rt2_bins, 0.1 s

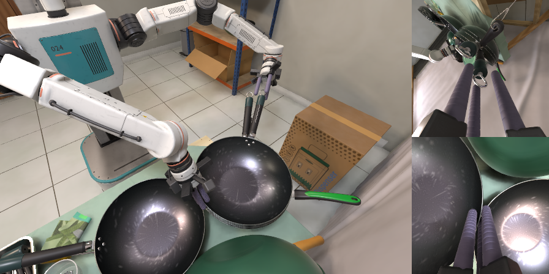R 810 88 118, 41 12 -90, 79 -54 29, 13. L 611 562 204, 51 -78 -35, 31 55 -77, 41. Camera 1013 -45 668, -55 40 -73, 61 80 -1

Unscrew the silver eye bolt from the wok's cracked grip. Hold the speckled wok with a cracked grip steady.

0 128 128 128 128 128 128 254 128 128 128 145 103 116 165
